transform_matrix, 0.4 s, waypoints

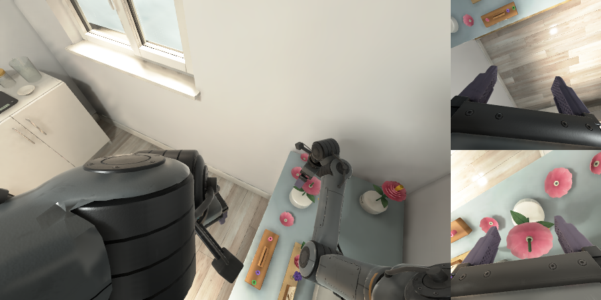R 359 -528 982, 0 0 -100, 23 -97 0, 94. L 319 -34 1363, 0 0 -100, 0 100 0, 94. Base. Camera 220 -38 1755, 47 -30 -83, -53 -85 0
right matrix: 0.973 0.230 -0.003 0.359 0.230 -0.973 -0.004 -0.528 -0.004 0.003 -1.000 0.982; gripper: 0.094
left matrix: -1.000 0.001 0.000 0.319 0.001 1.000 0.001 -0.034 0.000 0.001 -1.000 1.363; gripper: 0.094
base: 0.000 0.000 0.000

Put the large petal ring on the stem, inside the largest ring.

right matrix: 0.988 0.157 -0.003 0.377 0.157 -0.988 0.003 -0.551 -0.003 -0.003 -1.000 1.001; gripper: 0.089
